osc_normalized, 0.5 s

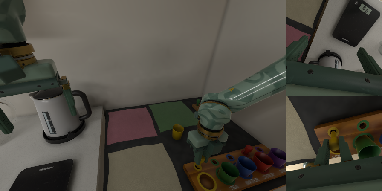R 292 -345 953, -9 3 -100, -25 -97 0, 21. L 453 58 1183, 0 0 -100, 0 100 0, 110. Base. Head -28 30. Camera 160 -43 1363, 76 -41 -50, -47 -88 0

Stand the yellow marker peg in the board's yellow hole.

[-0.003, -0.002, -0.035, 0.000, 0.000, 0.000, 0.72, 0.000, 0.000, 0.000, 0.000, 0.000, 0.000, -1.00, 0.000, 0.000, 0.000, 0.000, 0.000]
